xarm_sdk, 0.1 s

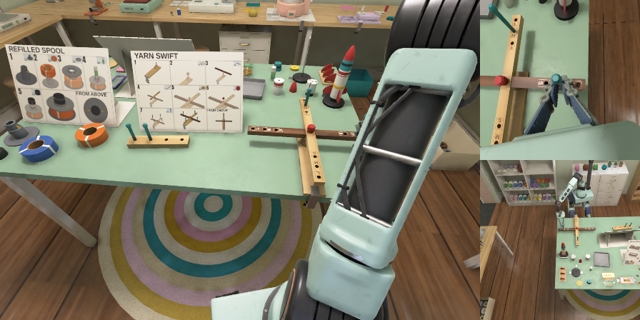R 526 -396 112, 53 2 -85, 4 -100 -1, 11. Base. Camera -2 122 597, 67 -11 -74, -16 -99 0
arm.set_servo_cartesian([526.1, -395.7, 112.4, -179.6, -32.0, 1.9])
arm.set_gripper_position(66)
base.move(0.0, 0.0, 0.0)

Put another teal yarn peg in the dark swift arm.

arm.set_servo_cartesian([525.9, -395.7, 106.3, -179.6, -32.0, 1.8])
arm.set_gripper_position(0)
base.move(-0.1, 0.1, 0.0)
